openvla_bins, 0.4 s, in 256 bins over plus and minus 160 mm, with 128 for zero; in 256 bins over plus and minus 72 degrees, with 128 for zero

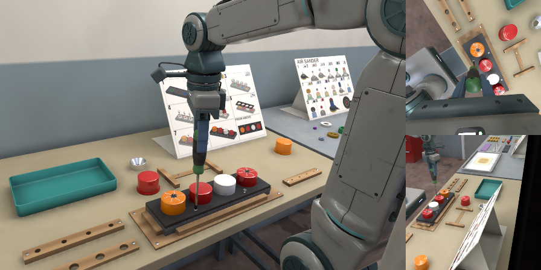R -6 16 662, -5 92 40, -18 -40 90, 31. Base. Camera 1351, 6 -92 -40

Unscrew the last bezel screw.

129 128 129 133 45 91 1 128 128 128
